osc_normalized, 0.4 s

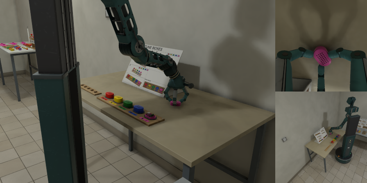R 396 302 7, 0 0 -100, -95 -32 0, 42, tips 0 -31 137, 26 15 136, -24 14 137. Base. Camera 221 -935 495, -2 95 -32, 100 3 0

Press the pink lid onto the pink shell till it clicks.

[-0.001, 0.001, 0.026, 0.000, 0.000, 0.000, 0.64, 0.000, 0.008, -0.003, -0.005, -0.006, 0.002, 0.000, 0.000, 0.000, 0.000, 0.000, 0.000]
